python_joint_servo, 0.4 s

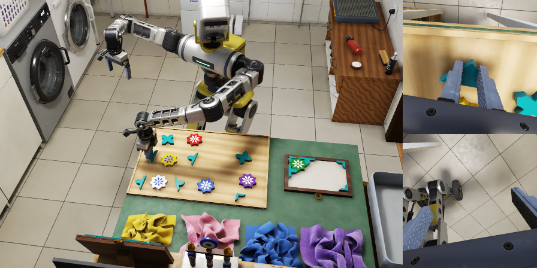R joints 126 94 -101 127 -76 111 -144, 280 -380 194, 0 0 -100, 0 -100 0, 110. L joints 92 1 -106 63 99 -76 -11, 502 -29 28, 0 0 -100, -95 -30 0, 21. Torso joints 364. Base. Camera 1325 901 1413, -55 -42 -72, -58 81 -3
right.servo_j([2.197, 1.639, -1.763, 2.215, -1.333, 1.938, -2.516])
right.gripper.move(0.110)
left.servo_j([1.602, 0.011, -1.858, 1.099, 1.728, -1.329, -0.200])
left.gripper.move(0.021)
torso.move(0.364)
base.move(0.000, 0.000, 0.000)

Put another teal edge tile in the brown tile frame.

right.servo_j([2.199, 1.637, -1.761, 2.214, -1.330, 1.941, -2.514])
left.servo_j([1.685, 0.096, -1.848, 1.232, 1.765, -1.357, -0.164])
left.gripper.move(0.000)
